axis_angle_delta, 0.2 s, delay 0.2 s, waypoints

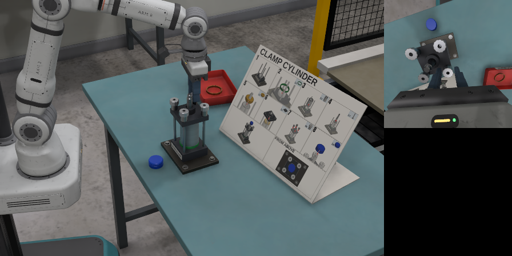R 532 -55 189, 0 0 -100, -14 99 0, 31. Camera 336 -1386 1027, 12 81 -58, 99 -14 0

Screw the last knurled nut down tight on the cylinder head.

position: 0.0 0.0 0.0; rotation: 0.00 0.00 1.00 16.7; gripper: 3.5
